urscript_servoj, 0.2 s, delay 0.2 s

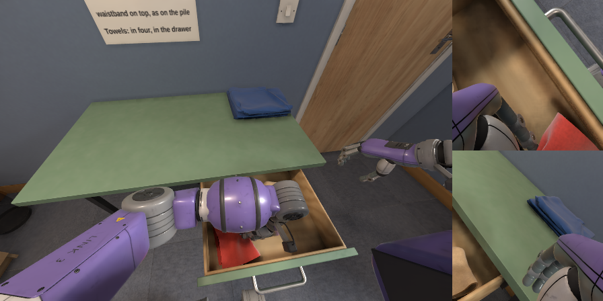R joints -35 65 60 118 -85 49 154, 374 -423 872, 8 3 -100, 90 42 9, 50, tips 15 14 124, 21 79 125, 4 80 126, -12 80 122. L joints 80 -8 -93 88 51 -101 7, 280 -102 711, -1 72 -70, -1 70 72, 6, tips 16 -28 125, 22 -49 125, 4 -49 125, -13 -47 121. Torso joints 370. Base. Head -9 49. Camera 181 -12 1246, 65 -10 -75, -15 -99 0
servoj([-0.6103, 1.1263, 1.0513, 2.0583, -1.4913, 0.8556, 2.6804]) # right
rq_move(122) # right
set_thumb([0.015, 0.014, 0.124]) # right
set_index([0.021, 0.079, 0.125]) # right
set_middle([0.004, 0.080, 0.126]) # right
set_ring([-0.012, 0.080, 0.122]) # right
servoj([1.3925, -0.1365, -1.6174, 1.5399, 0.8824, -1.7546, 0.1268]) # left
rq_move(240) # left
set_thumb([0.016, -0.028, 0.125]) # left
set_index([0.022, -0.049, 0.125]) # left
set_middle([0.004, -0.049, 0.125]) # left
set_ring([-0.013, -0.047, 0.121]) # left
set_torso([0.370])
set_base([0.000, 0.000, 0.0000])
set_head([-0.1516, 0.8506])

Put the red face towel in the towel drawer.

servoj([-0.6104, 1.1262, 1.0511, 2.0579, -1.4904, 0.8553, 2.6794]) # right
rq_move(121) # right
servoj([1.3588, -0.2684, -1.6333, 1.3420, 0.8497, -1.6991, 0.1099]) # left
rq_move(254) # left
set_thumb([0.017, -0.053, 0.117]) # left
set_index([0.020, -0.037, 0.119]) # left
set_middle([0.004, -0.044, 0.122]) # left
set_base([0.000, 0.000, 0.0001])
